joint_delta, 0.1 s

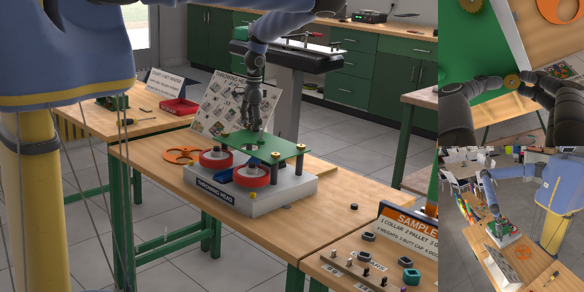R joints 88 33 -113 111 -68 -10 99, 650 -133 918, 0 0 -100, 39 92 0, 27, tips 0 -26 158, 15 24 159, -15 24 159. Torso joints 867. Base. Camera -515 -1518 1548, 55 75 -36, 81 -58 3

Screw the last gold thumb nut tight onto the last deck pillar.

R509494487496512506271501t500500501i500501501m500500500 B500500500
